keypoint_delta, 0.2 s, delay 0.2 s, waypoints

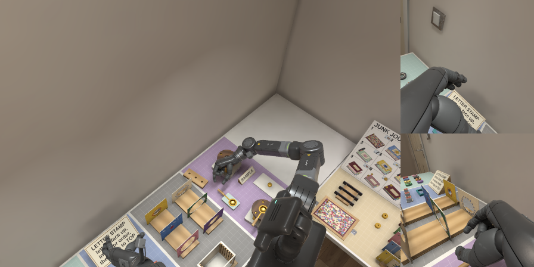R 109 1438 854, -25 70 -67, -97 -21 14, 14, tips 15 26 125, 16 67 125, 6 43 75, -10 40 66, -21 39 60. L -239 1137 451, -6 55 83, 99 -9 14, 96, tips 15 12 123, 21 -106 124, 4 -106 125, -13 -107 122, -28 -104 102. Base. Camera 2336, 1 78 62, 100 -1 0

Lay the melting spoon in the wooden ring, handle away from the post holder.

R473499496550512513558516495t500501500i500500500m500500499r500499499l500501499 L500500499499500500499500500 B500500500
